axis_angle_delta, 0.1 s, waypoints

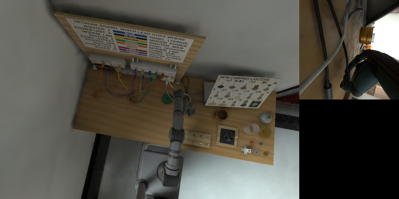R 490 -102 18, -69 -8 -72, 11 -99 0, 1, tips 15 29 90, 17 49 92, 6 36 55. Base. Camera 292 184 1356, 19 2 -98, 18 -98 1

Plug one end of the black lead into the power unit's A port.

position: -2.9 0.6 5.2; rotation: -0.08 0.81 -0.59 0.1; gripper: 0.1; thumb: 0.0 0.3 -0.1; index: -0.1 -0.5 -0.2; middle: 0.0 0.0 -0.2
base: 0.0 0.0 0.0
